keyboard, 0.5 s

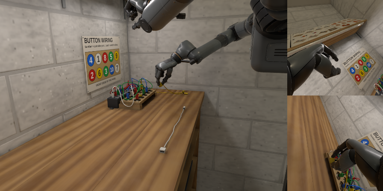R 85 223 1056, -25 95 16, -90 -17 -40, 3, tips 14 33 123, 25 60 125, 6 45 63, -14 43 56. L -38 -67 812, -47 57 68, 32 82 -47, 12, tips 17 -27 123, 25 -66 125, 6 -43 74, -13 -40 66. Base. Camera 1226, -1 27 96, 100 2 0

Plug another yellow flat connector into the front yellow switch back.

R> a21 f7 w31 i19 q20 j16 x3 thumb 1 8 -4 index -1 -7 -3
